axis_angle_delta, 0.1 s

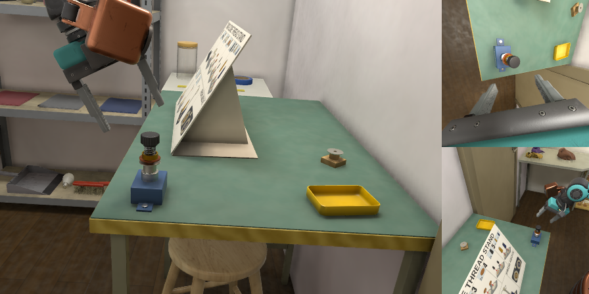R 678 -35 160, 46 2 -89, 85 28 44, 79. Camera 832 -602 335, -2 93 -36, 100 5 7

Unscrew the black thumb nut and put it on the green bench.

position: 0.6 0.9 -0.3; rotation: 0.36 0.29 -0.89 26.7; gripper: 7.3
